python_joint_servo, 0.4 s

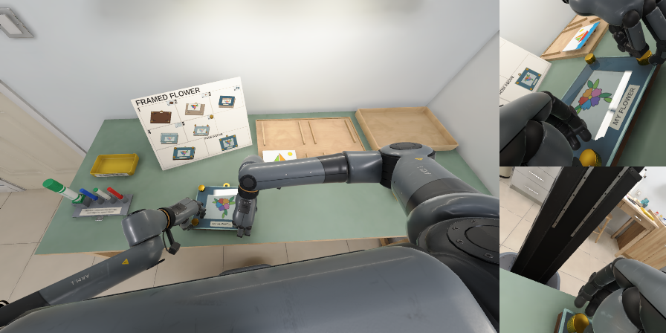R joints 46 43 -80 112 90 -70 -86, 310 -33 807, 1 2 -100, -91 42 0, 30, tips 17 23 123, 26 70 125, 6 70 125, -13 40 67. L joints -2 67 -57 129 10 -36 36, 350 147 810, -3 -1 -100, -75 66 1, 30, tips 17 -23 124, 26 -70 125, 6 -70 124, -13 -40 67. Torso joints 728. Base. Head -9 57. Camera 120 -10 1470, 54 -8 -84, -16 -99 0
right.servo_j([0.808, 0.749, -1.392, 1.955, 1.577, -1.215, -1.494])
right.gripper.move(0.030)
right.move_thumb(0.017, 0.023, 0.123)
right.move_index(0.026, 0.070, 0.125)
right.move_middle(0.006, 0.070, 0.125)
right.move_ring(-0.013, 0.040, 0.067)
left.servo_j([-0.030, 1.162, -0.997, 2.247, 0.176, -0.628, 0.623])
left.gripper.move(0.030)
left.move_thumb(0.017, -0.023, 0.124)
left.move_index(0.026, -0.070, 0.125)
left.move_middle(0.006, -0.070, 0.124)
left.move_ring(-0.013, -0.040, 0.067)
torso.move(0.728)
base.move(0.000, 0.000, 0.000)
head.move(-0.156, 0.996)

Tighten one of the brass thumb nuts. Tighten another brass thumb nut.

right.servo_j([0.953, 0.538, -1.509, 1.817, 1.594, -1.534, -1.957])
right.move_thumb(0.017, 0.024, 0.123)
right.move_index(0.025, 0.070, 0.125)
right.move_ring(-0.013, 0.040, 0.066)
left.servo_j([-0.331, 0.733, -0.835, 2.191, -0.356, -1.061, 1.098])
left.move_index(0.025, -0.070, 0.125)
left.move_ring(-0.013, -0.040, 0.066)
